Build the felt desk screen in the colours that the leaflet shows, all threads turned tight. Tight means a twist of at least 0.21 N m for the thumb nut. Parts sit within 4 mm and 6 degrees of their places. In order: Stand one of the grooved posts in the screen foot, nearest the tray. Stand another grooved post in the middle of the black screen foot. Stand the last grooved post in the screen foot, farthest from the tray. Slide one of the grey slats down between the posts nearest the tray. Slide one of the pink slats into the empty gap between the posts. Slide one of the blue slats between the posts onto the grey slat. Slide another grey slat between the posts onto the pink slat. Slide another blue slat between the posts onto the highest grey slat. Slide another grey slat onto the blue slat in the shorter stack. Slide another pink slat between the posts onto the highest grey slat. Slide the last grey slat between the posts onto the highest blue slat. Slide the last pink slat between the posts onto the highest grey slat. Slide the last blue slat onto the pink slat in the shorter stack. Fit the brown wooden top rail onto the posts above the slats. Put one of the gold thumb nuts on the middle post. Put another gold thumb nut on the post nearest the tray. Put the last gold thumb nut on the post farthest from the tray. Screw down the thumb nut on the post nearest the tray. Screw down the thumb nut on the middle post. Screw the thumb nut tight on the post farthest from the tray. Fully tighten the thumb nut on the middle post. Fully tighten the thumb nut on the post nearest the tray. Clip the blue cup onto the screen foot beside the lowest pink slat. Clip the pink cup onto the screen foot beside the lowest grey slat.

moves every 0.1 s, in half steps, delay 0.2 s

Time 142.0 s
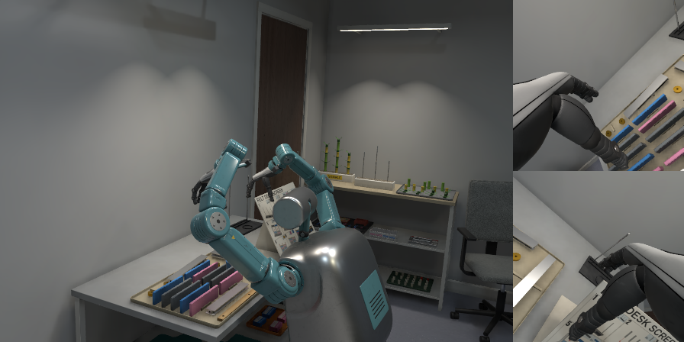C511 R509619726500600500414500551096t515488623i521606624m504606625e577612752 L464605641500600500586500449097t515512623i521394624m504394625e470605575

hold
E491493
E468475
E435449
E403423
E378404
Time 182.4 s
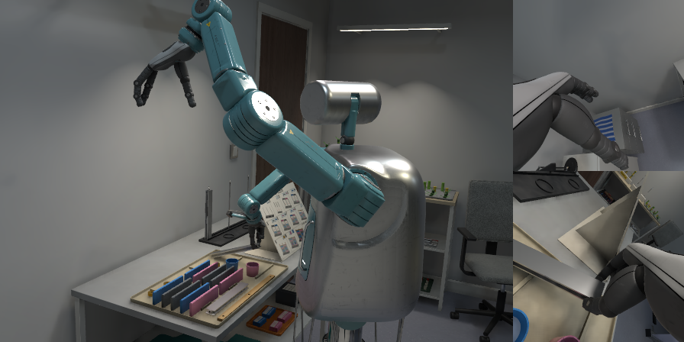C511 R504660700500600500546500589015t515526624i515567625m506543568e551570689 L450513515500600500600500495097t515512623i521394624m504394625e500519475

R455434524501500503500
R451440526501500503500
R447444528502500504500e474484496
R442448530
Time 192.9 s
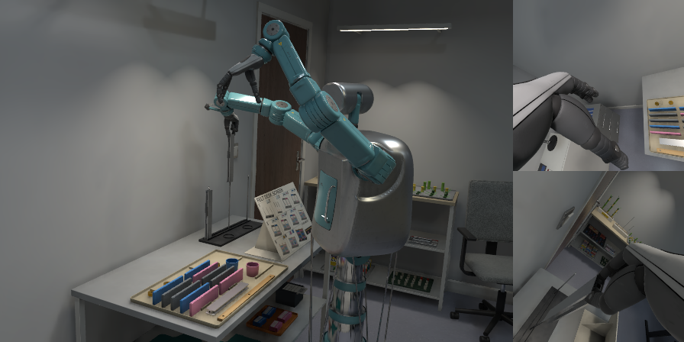C511 R471565813498600508554494584002t516535623i517560624m507545563e529532776 L489513605500600500599500517097t515512623i521394624m504394625e547519577

hold
R500502503
R501496501
R501494501
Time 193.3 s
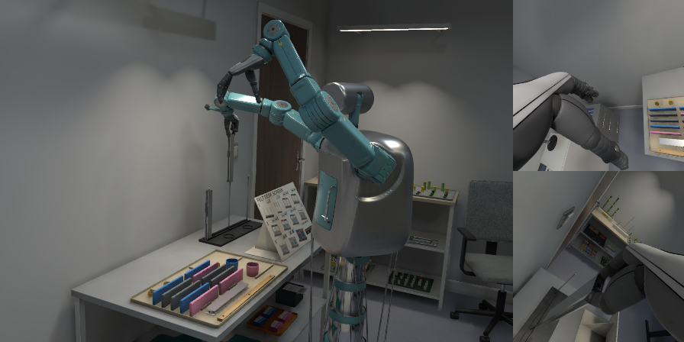C511 R471565813499600508554494584002t516535623i517560624m507545563e529532776 L488513605500600500599500517097t515512623i521394624m504394625e547519577

R501492499
R501496499
R501504499
R500510500
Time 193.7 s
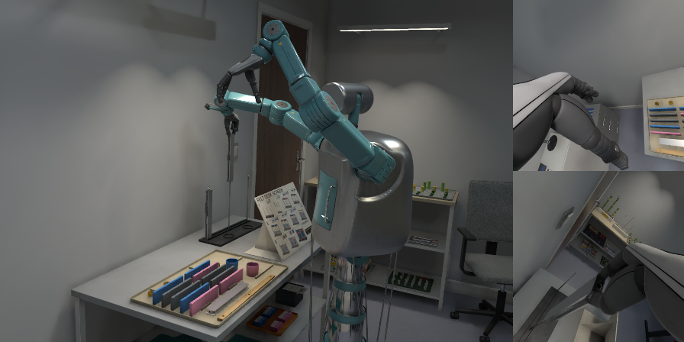C511 R471564813499600507554494584003t516535623i517560624m507545563e529532776 L488513605500600500599500517097t515512623i521394624m504394625e547519577

R500510500
hold
hold
hold
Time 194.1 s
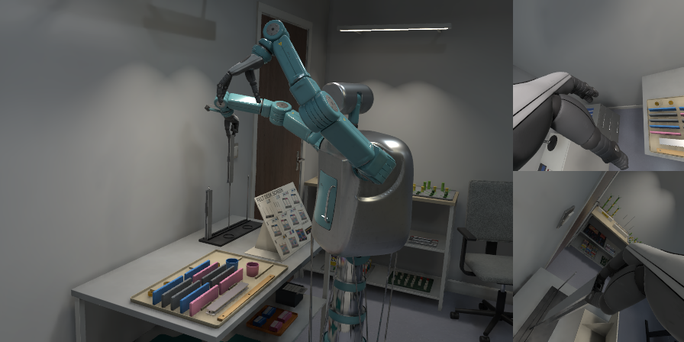C511 R471567814499600507554494584002t516535623i517560624m507545563e529533777 L488513606500600500599500517097t515512623i521394624m504394625e547519577

hold
R500512500501500499500
R500528500501498499500
R500546500
R500560500
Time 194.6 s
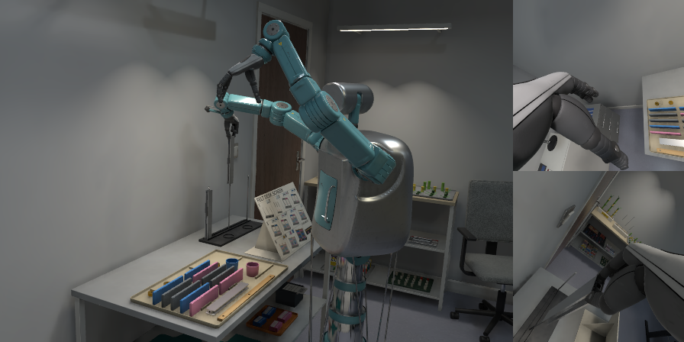C511 R471571813499600508554494584002t516535623i517560624m507545563e529534778 L488513605500600500599500517097t515512623i521394624m504394625e547519577

R500582500
R500598500
R500606500
R500608500t504525490i504472487
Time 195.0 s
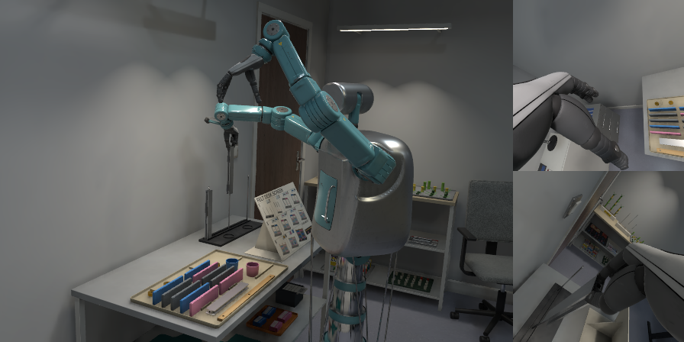C511 R471586813499600508554493584002t516535623i517560624m507545563e531541782 L488513605500600500599500517097t515512623i521394624m504394625e547519577

R500608500
R501606499e493552507
R501600499
R500590500
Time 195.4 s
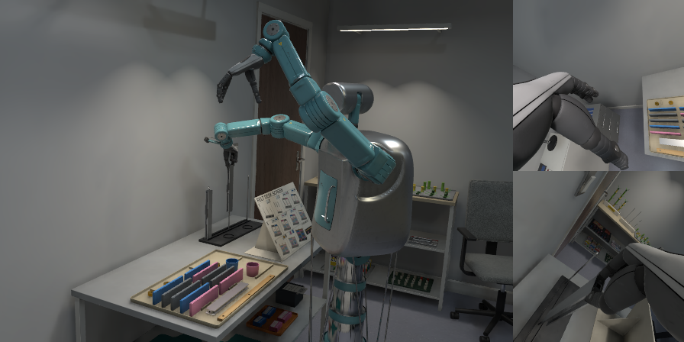C511 R471610813499600508554494584003t516534623i517559625m507545563e530551784 L488513605500600500599500517097t515512623i521394624m504394625e547519577

R500568500
R500546500
R500530500
R500522500
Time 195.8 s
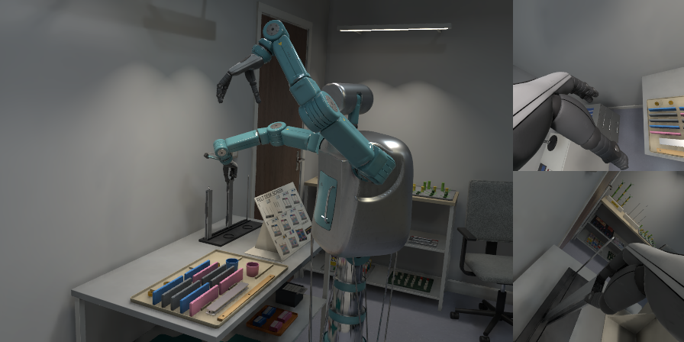C511 R471625813499600508554494584003t516534623i516559625m507545563e528558784 L488513606500600500599500517097t515512623i521394624m504394625e547519577

hold
R501502499
hold
hold
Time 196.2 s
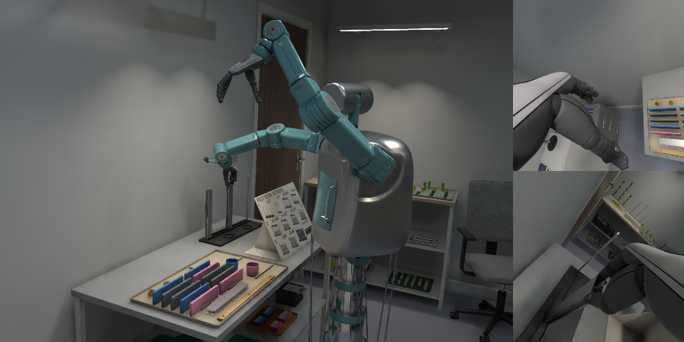C511 R471628813499600508554494584003t516534623i516559625m507545563e527559783 L489513605500600500599500517097t515512623i521394624m504394625e547519577

R499502501t503520493i503479491
Rt501507498i501493498
Rt500499500i500501500
Rt501499500i501501500
Rt500498500i500502500
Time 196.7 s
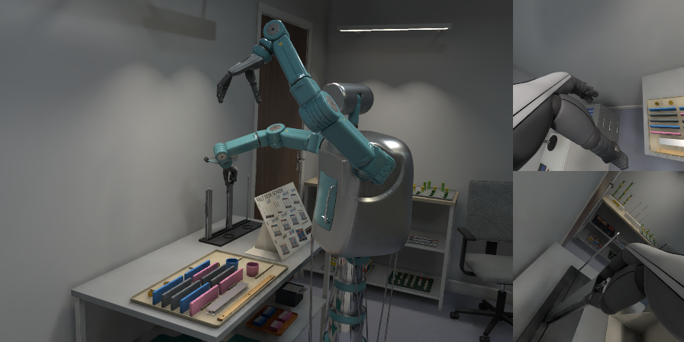C511 R471628813499600508554494584004t516534623i516560625m507545563e527559783 L489513605500600500599500517097t515512623i521394624m504394625e547519577

Rt500497500i500502500
Rt500492500i500507500m500500502
Rt500484501i499516501
Rt500475501i499525500m500498507
Rt500473501i499525500m500498508
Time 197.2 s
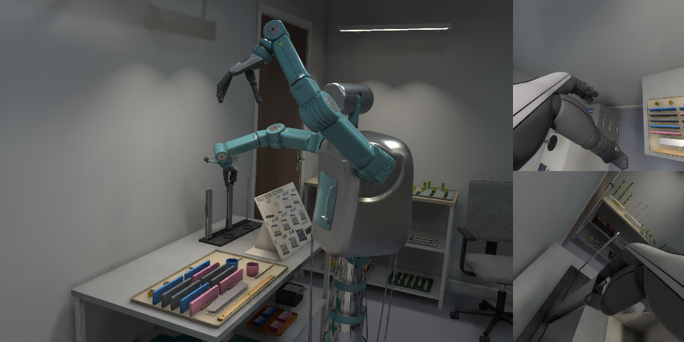C511 R471628814499600508554494584008t516532622i517564624m507545564e527559783 L488513605500600500599500517097t515512623i521394624m504394625e547519577

Rt499473501i499508500m500499508
R493502490t499473500i500498500
R494500492t499484500i500494501m500501503
R501490499t500505500
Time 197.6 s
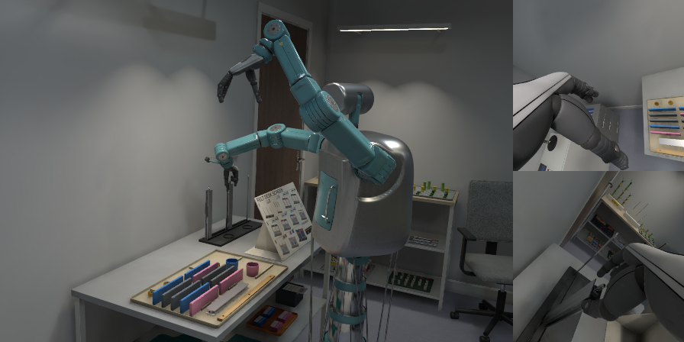C511 R471628813499600508554494584043t515506624i515583625m507543573e527559783 L489513606500600500599500517097t515512623i521394624m504394625e547519577

R504478501t500512501
R504460499
R503444497t500506501
R504438496t500503500
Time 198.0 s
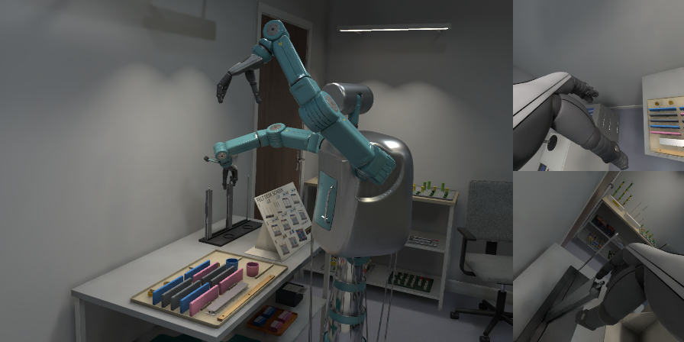C511 R472624813499600508554494584036t515511624i515580626m507544574e528558784 L489513606500600500599500517097t515512623i521394624m504394625e547519577

R506442497
R503454500
R501470501
R500486500
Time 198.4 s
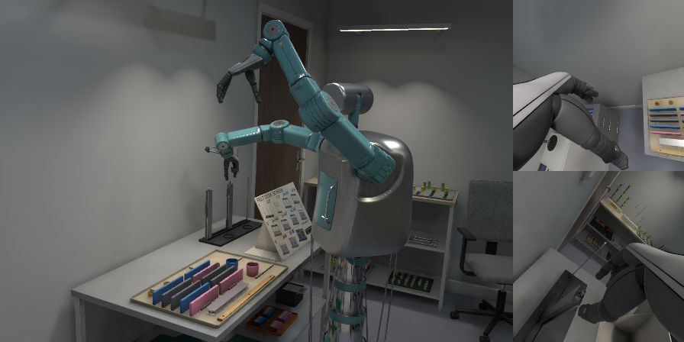C511 R472612813499600508554494584033t515514624i515580626m507544574e531554786 L489513606500600500599500517097t515512623i521394624m504394625e547519577

hold
hold
B501501500
B505506504
